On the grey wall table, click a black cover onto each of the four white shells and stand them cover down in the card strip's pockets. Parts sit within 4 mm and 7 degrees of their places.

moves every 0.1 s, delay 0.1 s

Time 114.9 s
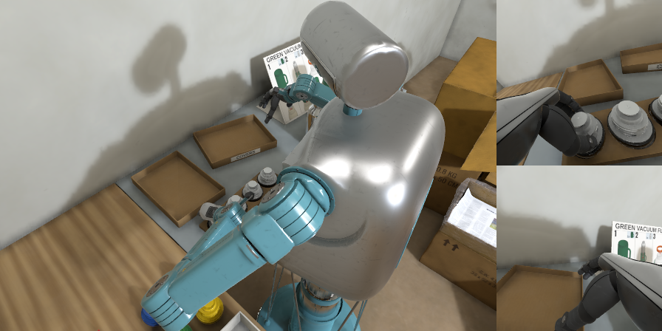C544 R515697528450586492486501599088t515495624i521599625m504599625e610683494 L474727425514592538591503459042t519483624i523425625m504425624e461670331

Lt501465489i497522494m501512497
Lt500488498i499508499m500504499
Lt500501500i501500500m500499500
Lt500501500i501499500m500499500
L500501500t500501500i501499500m500498500
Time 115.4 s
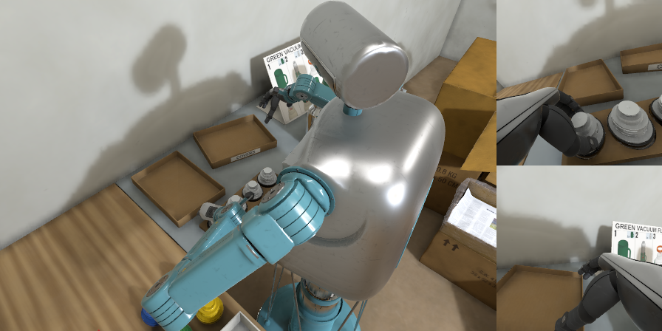C544 R515697528450586492486501599088t515495624i521599625m504599625e610683494 L474727425514592538591503459047t519486624i523424625m504424624e461670331

Li500498500m500498500
Lt499504499i500495500m500495500
L500500500t497509499i499488500m500487500
L500496500t496510500i498488500m500485501e497496501
L500490500t497505500i498494500m500491500
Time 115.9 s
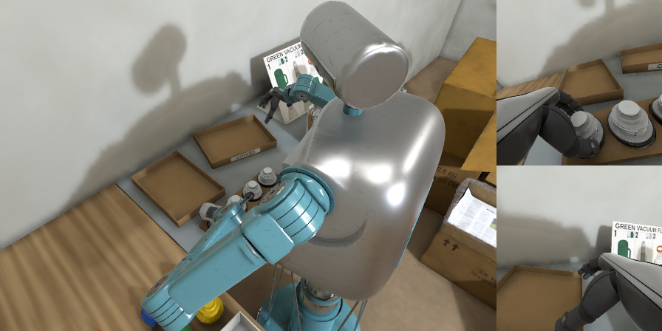C544 R515697528450586492486501599088t515495624i521599625m504599625e610683494 L474727425514592538591503459058t518490624i523417625m504418624e461670331

L498480499t498500500i499501500m500500501
L496472497t499498500m500504500
L490468492
L483469486e490474482
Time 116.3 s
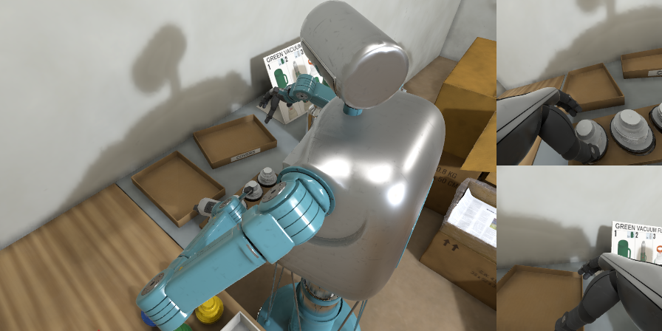C544 R515697528450586492486501599088t515495624i521599625m504599625e610683494 L473719424514592538591503460068t515495624i521412625m504411625e459667330

L474472479e493466472
L468476474e499464464
R500500500 L465479472e504463461
L465480471
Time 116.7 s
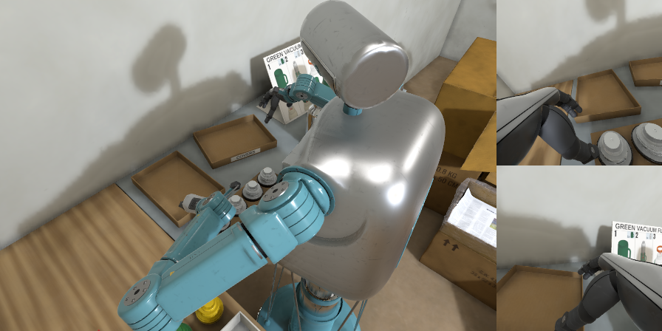C544 R515697528450586492486501599088t515495624i521599625m504599625e610683494 L463707416514592538591503459067t515494624i521413625m504412625e456654319

L469482475
L475486480
L484491487
L491495493
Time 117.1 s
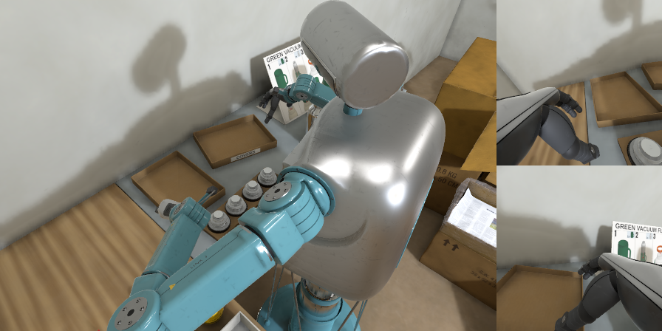C544 R515697528450586492486501599088t515495624i521599625m504599625e610683494 L450699405514592538591503459067t515494624i521413625m504412625e460641305

hold
hold
hold
L500500500
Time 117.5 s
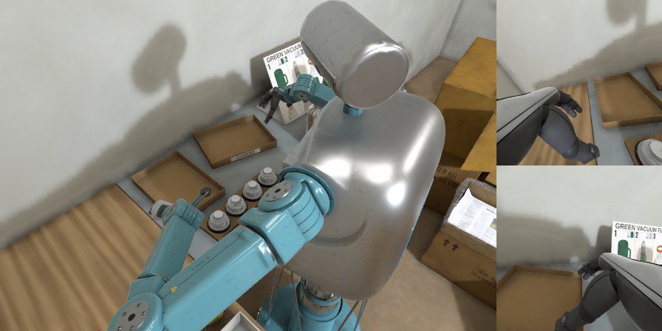C544 R515697528450586492486501599088t515495624i521599625m504599625e610683494 L448698404514592538591503459067t515494624i521413625m504412625e461639304

hold
hold
hold
hold
